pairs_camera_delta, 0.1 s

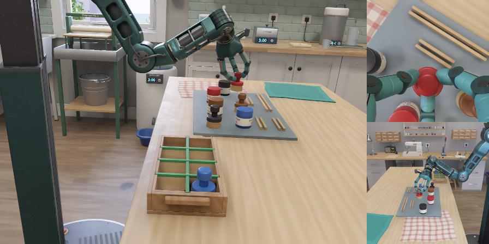R 196 -172 1182, 37 75 55, 7 57 -82, 22, tips 0 -20 152, 17 10 152, -16 9 152. Base. Camera 1251, 4 -93 -35

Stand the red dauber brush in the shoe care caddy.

position x=-1 y=-4 z=-38 rotation rx=-0.2 ry=+3.6 rz=+3.1 grip=-14 thumb thumb_x=+0 thumb_y=+13 thumb_z=-6 index index_x=-16 index_y=-9 index_z=-8 middle middle_x=+16 middle_y=-9 middle_z=-9 | base forward=+0 left=+0 turn_left=+0.0
